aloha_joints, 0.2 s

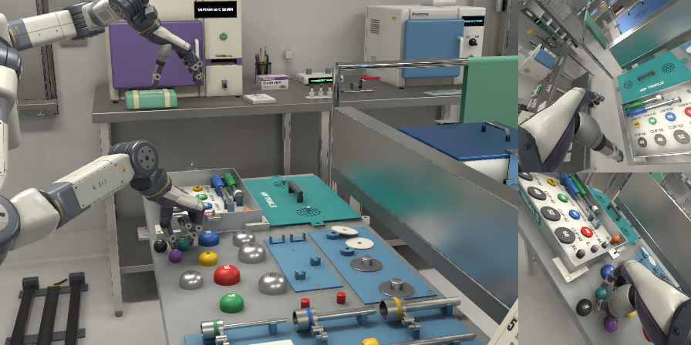R joints -22 52 3 134 35 -64 24, 389 -306 19, 0 0 -100, 98 18 0, 10, tips 15 30 124, 16 66 126, 7 44 70, -10 40 62, -21 40 55. L joints 98 27 -80 112 65 -96 82, 520 31 293, 0 0 -100, -100 0 0, 96, tips 15 12 123, 21 -106 124, 4 -106 125, -13 -107 122, -28 -104 102. Torso joints 731. Base. Camera -30 -1433 526, 45 85 -29, 88 -47 -1
[1.710, 0.463, -1.392, 1.952, 1.130, -1.679, 1.425, 1.00, 0.015, 0.012, 0.123, 0.021, -0.106, 0.124, 0.004, -0.106, 0.125, -0.013, -0.107, 0.122, -0.028, -0.104, 0.102, -0.388, 0.906, 0.051, 2.331, 0.607, -1.120, 0.415, 0.10, 0.015, 0.030, 0.124, 0.016, 0.066, 0.126, 0.007, 0.044, 0.070, -0.010, 0.040, 0.062, -0.021, 0.040, 0.055, 0.731, 0.000, 0.000, 0.000]

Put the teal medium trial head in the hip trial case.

[1.710, 0.463, -1.392, 1.952, 1.130, -1.679, 1.425, 1.00, 0.015, 0.012, 0.123, 0.021, -0.106, 0.124, 0.004, -0.106, 0.125, -0.013, -0.107, 0.122, -0.028, -0.104, 0.102, -0.387, 0.909, 0.056, 2.336, 0.613, -1.126, 0.418, 0.00, 0.017, 0.046, 0.119, 0.018, 0.049, 0.120, 0.007, 0.044, 0.068, -0.010, 0.040, 0.060, -0.020, 0.040, 0.054, 0.731, 0.000, 0.000, 0.000]
